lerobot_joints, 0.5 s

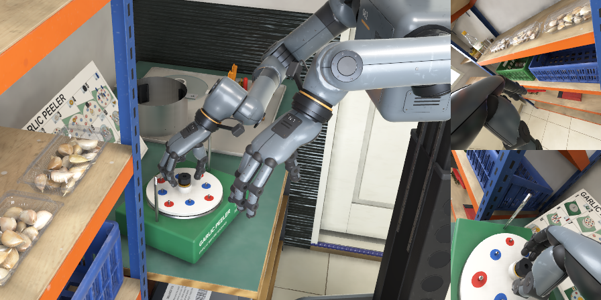R joints 36 25 -59 103 12 -75 57, 544 34 128, 0 -1 -100, 96 27 0, 44, tips 17 16 123, 26 77 125, 6 77 125, -13 40 67. L joints 65 134 -66 123 -88 56 -134, 427 430 384, 0 -1 -100, -87 -50 1, 96, tips 17 13 122, 29 -106 123, 6 -107 125, -18 -107 121. Torso joints 742. Base. Camera 593 1201 958, -10 -83 -54, -99 10 3
{"right_j1.pos": 35.6, "right_j2.pos": 24.6, "right_j3.pos": -59.3, "right_j4.pos": 102.8, "right_j5.pos": 12.4, "right_j6.pos": -75.4, "right_j7.pos": 56.8, "right_grip.pos": 46, "right_thumb_x.pos": 17.1, "right_thumb_y.pos": 16.3, "right_thumb_z.pos": 123.3, "right_index_x.pos": 26.3, "right_index_y.pos": 76.9, "right_index_z.pos": 124.5, "right_middle_x.pos": 5.6, "right_middle_y.pos": 77.4, "right_middle_z.pos": 124.5, "right_ring_x.pos": -13.1, "right_ring_y.pos": 40.1, "right_ring_z.pos": 66.9, "left_j1.pos": 65.3, "left_j2.pos": 133.9, "left_j3.pos": -65.6, "left_j4.pos": 122.9, "left_j5.pos": -88.0, "left_j6.pos": 55.5, "left_j7.pos": -134.1, "left_grip.pos": 100, "left_thumb_x.pos": 16.9, "left_thumb_y.pos": 12.6, "left_thumb_z.pos": 122.0, "left_index_x.pos": 29.1, "left_index_y.pos": -106.0, "left_index_z.pos": 123.5, "left_middle_x.pos": 5.6, "left_middle_y.pos": -106.9, "left_middle_z.pos": 124.6, "left_ring_x.pos": -18.0, "left_ring_y.pos": -107.0, "left_ring_z.pos": 121.0, "t1.pos": 741.8, "forward.pos": 0.0, "left.pos": 0.0, "turn_left.pos": 0.0}

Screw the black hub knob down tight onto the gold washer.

{"right_j1.pos": 48.7, "right_j2.pos": 36.6, "right_j3.pos": -60.5, "right_j4.pos": 98.1, "right_j5.pos": 67.9, "right_j6.pos": -54.2, "right_j7.pos": -13.2, "right_grip.pos": 46, "right_thumb_x.pos": 17.2, "right_thumb_y.pos": 16.4, "right_thumb_z.pos": 123.4, "right_index_x.pos": 26.6, "right_index_y.pos": 76.9, "right_index_z.pos": 124.5, "right_middle_x.pos": 5.6, "right_middle_y.pos": 77.5, "right_middle_z.pos": 124.5, "right_ring_x.pos": -13.1, "right_ring_y.pos": 39.8, "right_ring_z.pos": 66.9, "left_j1.pos": 65.3, "left_j2.pos": 133.9, "left_j3.pos": -65.5, "left_j4.pos": 122.9, "left_j5.pos": -88.0, "left_j6.pos": 55.6, "left_j7.pos": -134.1, "left_grip.pos": 100, "left_thumb_x.pos": 16.8, "left_thumb_y.pos": 12.6, "left_thumb_z.pos": 122.0, "left_index_x.pos": 29.1, "left_index_y.pos": -106.0, "left_index_z.pos": 123.5, "left_middle_x.pos": 5.6, "left_middle_y.pos": -106.9, "left_middle_z.pos": 124.6, "left_ring_x.pos": -18.0, "left_ring_y.pos": -107.0, "left_ring_z.pos": 121.0, "t1.pos": 741.8, "forward.pos": 0.0, "left.pos": 0.0, "turn_left.pos": 0.0}
